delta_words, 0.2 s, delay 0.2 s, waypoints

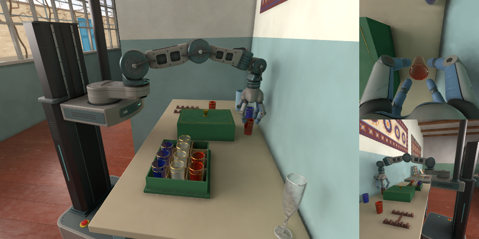R 347 393 938, 0 100 0, 59 0 -81, 62, tips 0 -40 158, 40 0 157, 0 41 158, -40 0 157. Base. Camera 481, -1 39 92, 100 2 0

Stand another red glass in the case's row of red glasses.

R down 11 tipaway 0 close 1t500500500i501500500m500500500r500500500 B501500501
